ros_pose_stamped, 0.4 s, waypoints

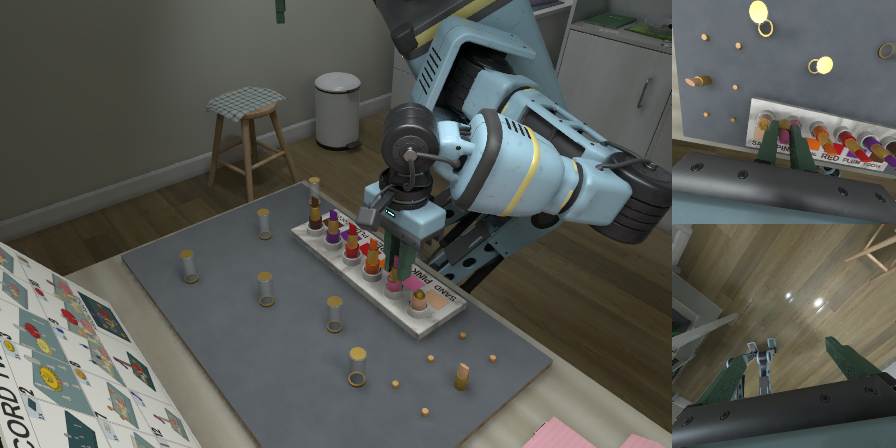R 438 -345 246, 0 0 -100, 0 -100 0, 110. L 255 544 110, 0 0 -100, 57 -82 0, 16. Base. Camera 384 1123 614, -5 -81 -59, -100 6 0
right_pose: {position: {x: 0.4381, y: -0.3448, z: 0.2455}, orientation: {x: 1.000, y: 0.000, z: 0.000, w: 0.000}}
right_gripper: {position: 0.1100}
left_pose: {position: {x: 0.2549, y: 0.5442, z: 0.1102}, orientation: {x: -0.954, y: -0.301, z: 0.001, w: 0.002}}
left_gripper: {position: 0.0160}
base: {forward: 0.0000, left: 0.0000, turn_left: 0.000}

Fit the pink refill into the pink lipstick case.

right_pose: {position: {x: 0.4381, y: -0.3446, z: 0.2457}, orientation: {x: 1.000, y: 0.000, z: 0.000, w: 0.000}}
left_pose: {position: {x: 0.2511, y: 0.5145, z: 0.1071}, orientation: {x: -0.954, y: -0.301, z: 0.003, w: -0.002}}
left_gripper: {position: 0.0000}
base: {forward: 0.0000, left: 0.0001, turn_left: 0.000}
